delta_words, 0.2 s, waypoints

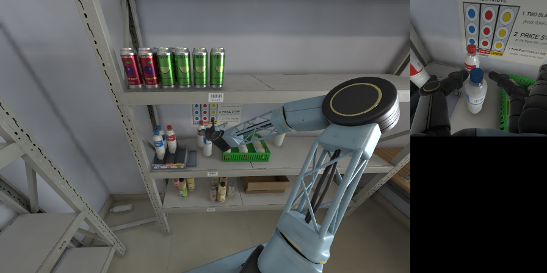R 25 499 816, -22 33 92, 97 -1 23, 44, tips 0 -35 175, 30 125 157, 0 32 178, -30 123 158. Base. Head -15 34. Camera 1651, 0 56 83, 100 0 0

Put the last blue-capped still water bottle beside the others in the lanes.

R left 3 up 1 cw 11 tipright 1 open 1t500500500i500500500m500501500r500501499 B500500500
